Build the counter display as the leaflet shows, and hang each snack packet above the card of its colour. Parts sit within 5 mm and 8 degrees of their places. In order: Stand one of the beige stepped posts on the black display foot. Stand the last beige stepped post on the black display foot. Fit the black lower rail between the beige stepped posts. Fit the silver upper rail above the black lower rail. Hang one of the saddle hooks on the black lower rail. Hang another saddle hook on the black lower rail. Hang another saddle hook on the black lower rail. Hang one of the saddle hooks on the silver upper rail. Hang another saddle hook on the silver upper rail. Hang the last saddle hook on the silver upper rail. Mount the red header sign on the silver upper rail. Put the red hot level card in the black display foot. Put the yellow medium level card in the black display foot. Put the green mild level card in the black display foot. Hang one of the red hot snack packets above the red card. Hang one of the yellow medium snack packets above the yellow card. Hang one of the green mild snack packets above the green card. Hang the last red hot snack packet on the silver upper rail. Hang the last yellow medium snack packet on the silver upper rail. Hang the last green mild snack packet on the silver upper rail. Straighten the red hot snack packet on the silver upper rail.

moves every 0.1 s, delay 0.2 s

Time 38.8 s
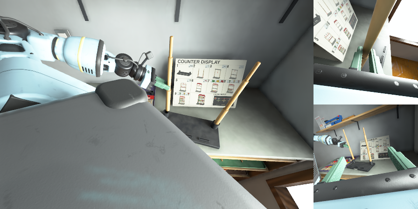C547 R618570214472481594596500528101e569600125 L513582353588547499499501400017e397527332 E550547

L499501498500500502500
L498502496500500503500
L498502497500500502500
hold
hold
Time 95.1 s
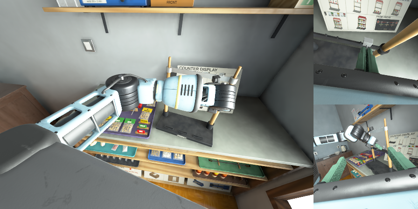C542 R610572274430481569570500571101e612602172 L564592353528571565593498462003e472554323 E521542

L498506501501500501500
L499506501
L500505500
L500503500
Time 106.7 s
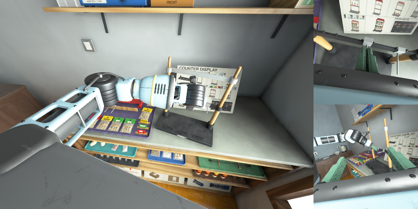C542 R610572274430481569570500571101e611602172 L543597362525571566593501463003e453555328 E521542

hold
hold
L500500499500500500514
hold
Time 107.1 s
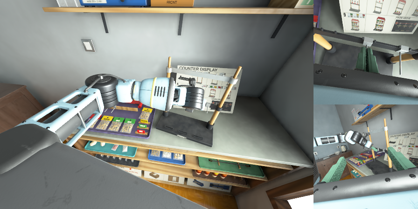C542 R610572274430481569570500571101e612602172 L543600362526571566593501463003e453556328 E521542

hold
L500500501
L500498499
L499495496
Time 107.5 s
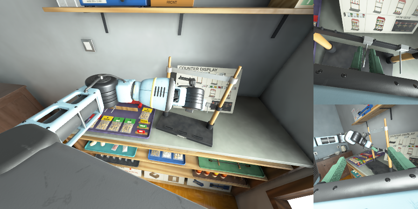C542 R610572274430481569570500571101e611602172 L543600361526571566593501463017e453557328 E521542

L496490492
L492486488e493489502
L483486487500499500500
L473490490500498500500
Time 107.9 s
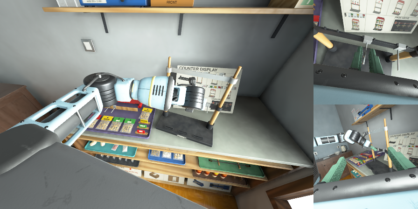C542 R610572274430481569570500571101e611602172 L542597359526571566593500463017e452555329 E521542

L461497496500497500500
L452503502500497500500
L447508506500497500500
L446511508500497500500
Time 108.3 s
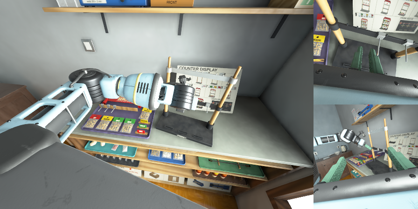C542 R610572274430481569570500571101e611602172 L528593355524570567594500466017e442552330 E521542

L447512509500497500500
L448513510
L448514510500498500500
L447515511501497500500
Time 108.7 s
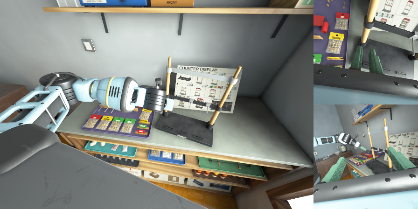C542 R610572274430481569570500571101e611602172 L507598358521570568595500470017e420554328 E521542

L448516512501497500503
L448516512500498500500e457499476
L449516513500498500500e459497474
L449517513500498500500
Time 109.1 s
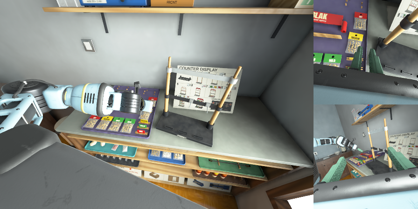C542 R610572274430481569570500571101e612602172 L485604363519569569596500473017e398557320 E521542

L449518514500498500500
L449518514500498500500
L450518515501498500500
L451519515501497500500
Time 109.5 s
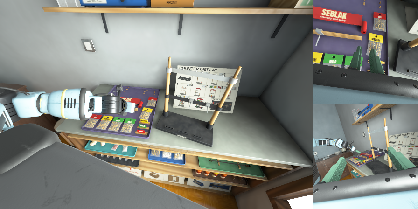C542 R610572274430481569570500571101e612602172 L459613370517569570597499477020e382556308 E521542

L451520516500497500500
L452521517500498500500
L454522518500497500500
L457522518500497500500
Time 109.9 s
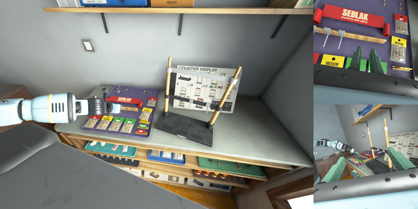C542 R610572274430481569570500571101e611602172 L438621377515569571598499481020e372556298 E521542

L466518516500497500500
L476514512
L487508507501499500500
L495503503
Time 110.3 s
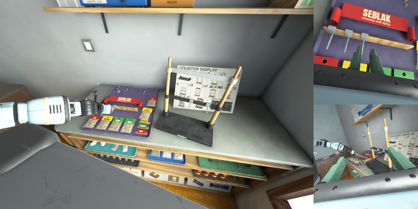C542 R610572274430481569570500571101e612602172 L421630384512569572599499485020e370556294 E521542

hold
hold
hold
L502502502
L505505504500500499500
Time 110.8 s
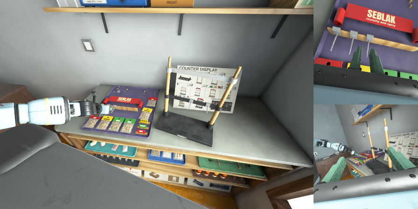C542 R610572274430481569570500571101e612602172 L419631386511568572599499485020e370557294 E521542

L506510506
L506513509e509504512
L504513510
L502511510
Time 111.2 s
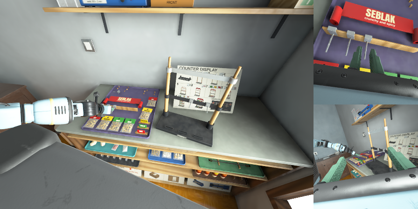C542 R610572274430481569570500571101e611602172 L421634388512568572599498485020e371558296 E521542

L502509508
L501508506
L501506505
L500504504
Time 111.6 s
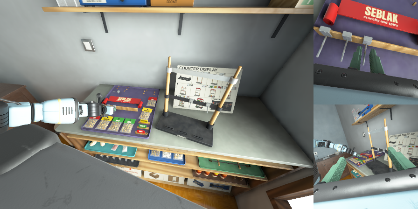C542 R610571274430481569570500571101e611602172 L422638391512568572599498485020e375560300 E521542

hold
hold
L500500500500500500480
hold
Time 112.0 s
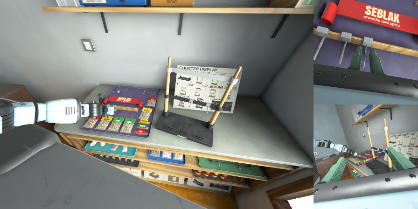C542 R610572274430481569570500571101e611602172 L422640393512568572599498485020e377561302 E521542

hold
hold
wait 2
L500495500
L500490500
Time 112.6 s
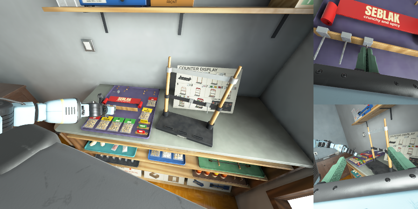C542 R610572274430481569570500571101e611602172 L422640393512568572599498485003e377561302 E521542

L501482500
L502476498
L506473492
L512472485500501500500
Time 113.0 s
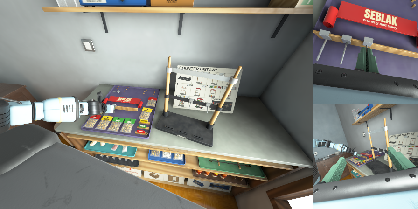C542 R610572274430481569570500571101e611602172 L422636393512568572599498485003e375559301 E521542

L522471477500503499500
L530472472500503499500
L537473472500503500500
L542475474500503500500
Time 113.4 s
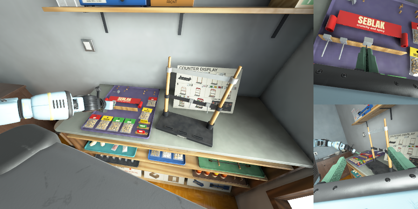C542 R610572274430481569570500571101e611602172 L428623386514568572599498483003e371555296 E521542

L546477477500503500500
L547477480500503499500e514497517
L548478482500503499500e519496522
L549479484500503500500
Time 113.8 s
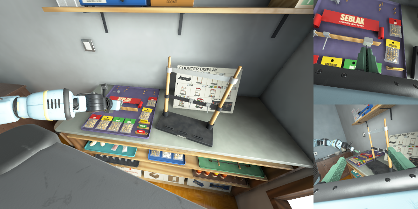C542 R610572274430481569570500571101e611602172 L443613375517568572598498479003e372554298 E521542

L550482485500503500500
L551481487
L552482489500502500500
L553483491500503500500
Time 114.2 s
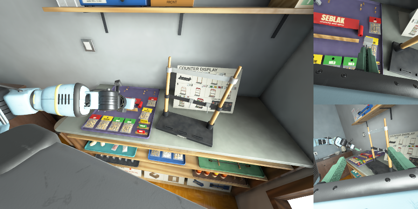C542 R610572274430481569570500571101e611602172 L464604368520568571597498475003e382553309 E521542

L553485493500503500500e545494526
L554487496500503499500e547493523
L554488499500504499500
L553491503500504500500
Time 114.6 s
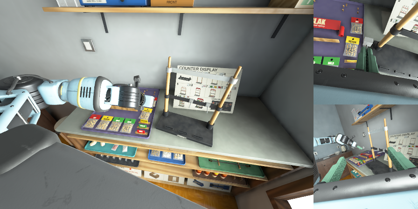C542 R610572274430481569570500571101e612602172 L489596363523568570596498471003e401552321 E521542

L551494509501504500500
L546499512501504499500
L534501512
L521502510500502500500
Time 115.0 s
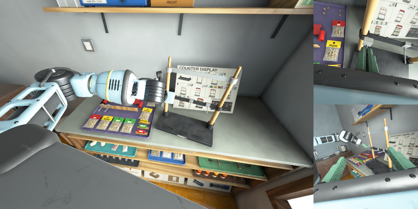C542 R610572274430481569570500571101e611602172 L513592365527567569594498465003e422551329 E521542

L509501505
hold
hold
hold
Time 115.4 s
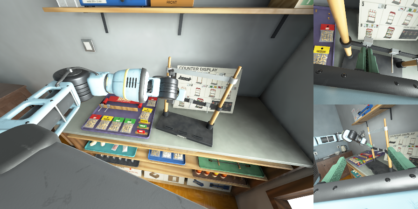C542 R610572274430481569570500571101e611602172 L523592369529567568593498463003e431551330 E521542

L500504501498500501500
L501507501496500503500
L501507500
L500505500499500501500
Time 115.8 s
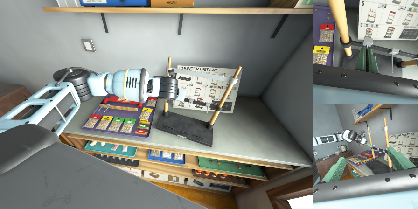C542 R610572274430481569570500571101e612602172 L523592369529568568593498462003e431551330 E521542

L499503501
L500501502
L501501502
L501501502
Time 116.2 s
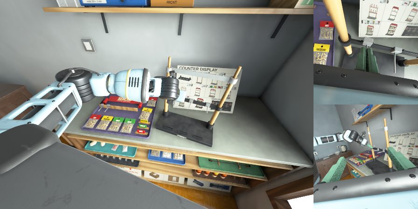C542 R610572274430481569570500571101e611602172 L524595369527571565593499462003e432552330 E521542

L500502501
L500503500
L500506500
L500508499
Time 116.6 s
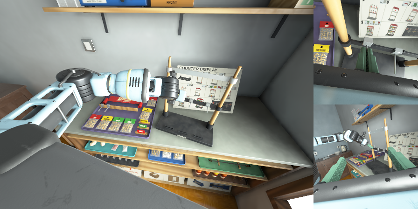C542 R610572274430481569570500571101e611602172 L524596370527571565593499462003e432552330 E521542

L500509499
L500507499
L499504499
L500501500
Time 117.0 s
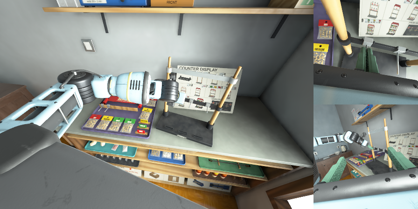C542 R610572274430481569570500571101e611602172 L524598370527571565593499463003e433554330 E521542

L500501500
hold
L500501500500500500514
hold
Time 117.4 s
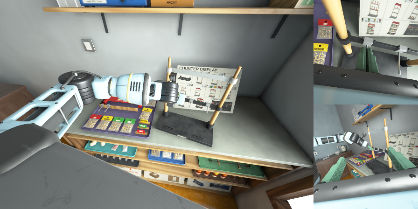C542 R610572274430481569570500571101e612602172 L524600369527570566593499462003e433554330 E521542

hold
hold
L500499500
L499497498
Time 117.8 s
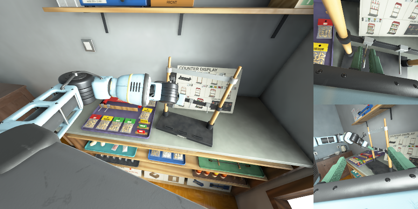C542 R610572274430481569570500571101e611602172 L524600369527570566593499462017e433555330 E521542

L497493494
L494488490
L490486487
L481488488500499500500
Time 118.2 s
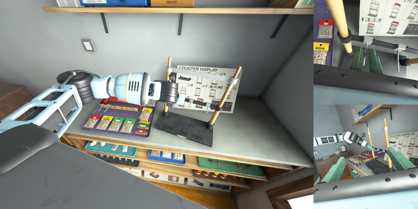C542 R610572274430481569570500571101e611602172 L523598367527570566593499462017e432554330 E521542

L471492491500498500500e474492497
L460499496500497500500
L452505501500496500500
L449509504500496500500
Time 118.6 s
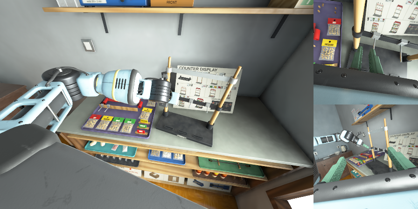C542 R610572274430481569570500571101e611602172 L513593363526570566593499464017e424550329 E521542

L449511505500497500500
L450513506500498500500
L451514508500498500500
L450515509500497501500
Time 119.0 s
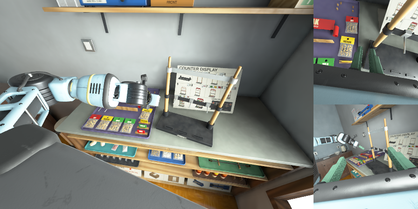C542 R610572274430481569570500571101e611602172 L491597364523570568595498469017e404552323 E521542

L450515509501497501503
L451516509501498500500
L452516509500498500500
L452516510500498500500
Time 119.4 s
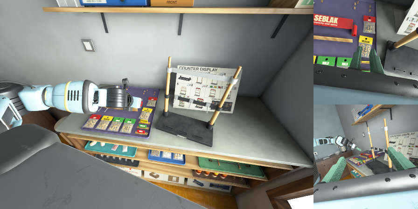C542 R610572274430481569570500571101e611602172 L471603368520570569596499473020e387554312 E521542

L452517511500498500500
L452519512500497500500
L452519512
L453519512500498500500
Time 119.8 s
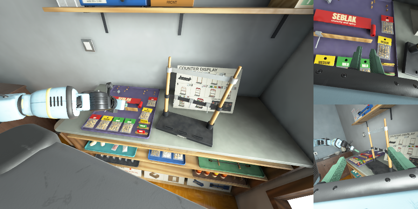C542 R610572274430481569570500571101e611602172 L448611373518569570597499476020e374554300 E521542

L454519513500497500500
L455520514501497500500
L456521515501497500500
L458522516500497500500
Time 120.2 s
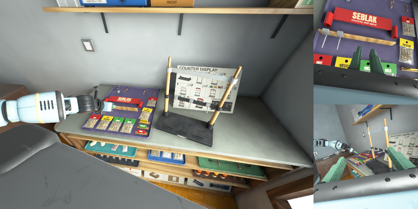C542 R610572274430481569570500571101e612602172 L430619378516569570598498479020e368554291 E521542

L462521516500497500500
L473517512500497500500
L483511508
L492505504
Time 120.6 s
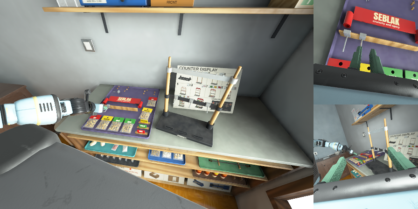C542 R610572274430481569570500571101e612602172 L410629386513569572599498484020e366554289 E521542

hold
hold
L503502502501500501500e503498505
L505505505
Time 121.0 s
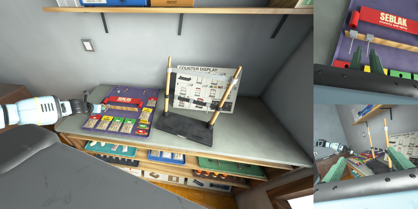C542 R610572274430481569570500571101e612602172 L407631387512569572599498485020e367555290 E521542

L506508508
L505514508500499500500
L504513510
L503512510
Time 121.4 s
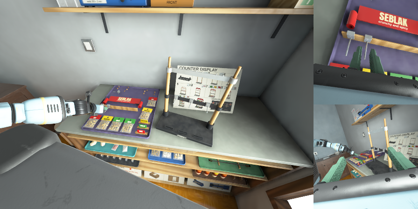C542 R610572274430481569570500571101e611602172 L409634390511568572599499485020e369556293 E521542

L502510508
L502507507
L500505506
L500504504
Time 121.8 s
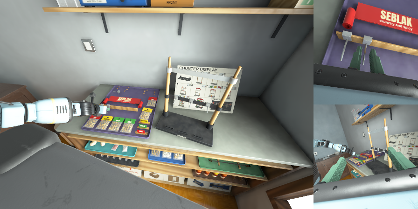C542 R610572274430481569570500571101e612602172 L410639393511568573599499486020e373559298 E521542

hold
hold
L500500500500500500480
hold
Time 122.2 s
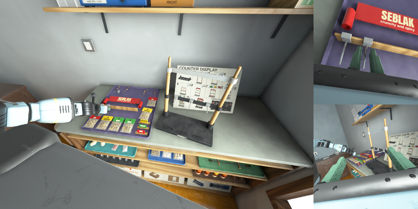C542 R610572274430481569570500571101e612602172 L410640395511568573599499486020e374560300 E521542

hold
hold
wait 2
L501496500
L501490500
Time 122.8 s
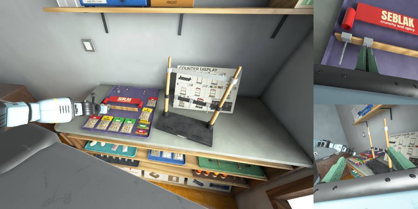C542 R610572274430481569570500571101e612602172 L410640395511568573599499486003e374560300 E521542

L500483500
L500477499
L506474494500501500500
L512472488
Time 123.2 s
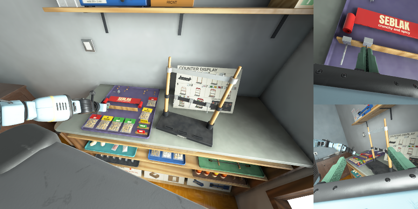C542 R610572274430481569570500571101e612602172 L410635395511568573599499486003e373558298 E521542

L520471482500502500500
L528471477500502500500
L534471476500502500500
L537472476499502500500
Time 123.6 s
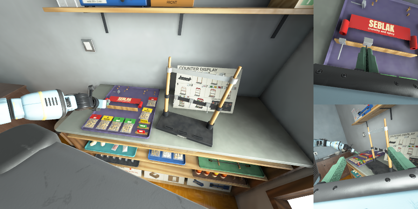C542 R610572274430481569570500571101e612602172 L417622389512568572599499484003e369554294 E521542

L539473478499502500500
L541474480500502500500
L542474481500502499500
L543473482500502499500
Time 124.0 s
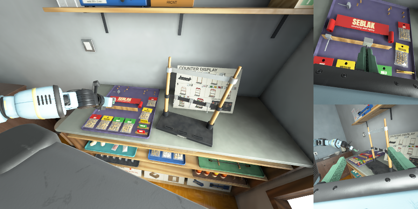C542 R610572274430481569570500571101e612602172 L433610378514568572598499481003e368552292 E521542

L543475483500502500500e516495521
L543475483500502500500e520492524
L544475484499502500500
L545476484499502500500
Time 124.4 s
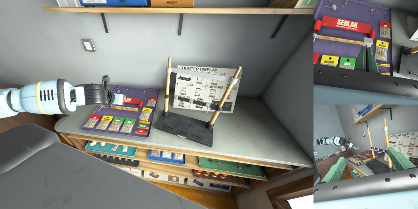C542 R610572274430481569570500571101e612602172 L452599370517568571597499478003e373551299 E521542

L545477485
L545476486500502500500
L546477487
L546477487499502500500e542485526
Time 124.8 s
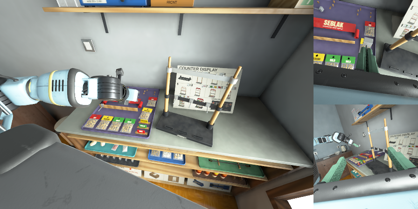C542 R610572274430481569570500571101e612602172 L471588363518569570597499475003e384547310 E521542

L546477487
L546477488500502500500
L547478488500502500500
L547478489500502500500
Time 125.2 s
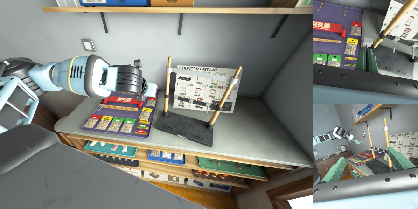C542 R610572274430481569570500572101e611602172 L489579357520570569596499473003e401541321 E521542

L548479490500502500500
L548479491500502500500
L548480492500502500500e547484502
L548480493500502500500
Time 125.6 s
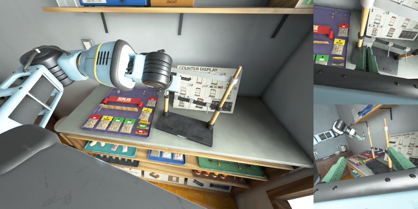C542 R610572274430481569570500571101e611602172 L512568352522570568595500470003e422535328 E521542

L548481494500502500500
L548483496499502500500
L549483498500503499500
L549484501500503499500
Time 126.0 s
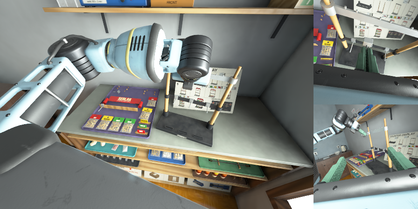C542 R610572274430481569570500571101e612602172 L534560350523570567595500467003e444530328 E521542

L548487504500503500500
L544490507500503500500
L533494508
L521497507500502499500
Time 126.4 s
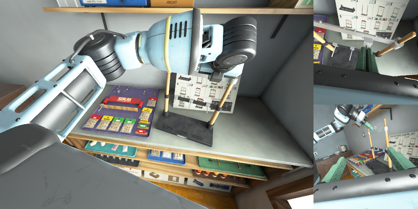C542 R610572274430481569570500571101e611602172 L555554350525571566593500464003e463527323 E521542

L510498504
hold
hold
hold
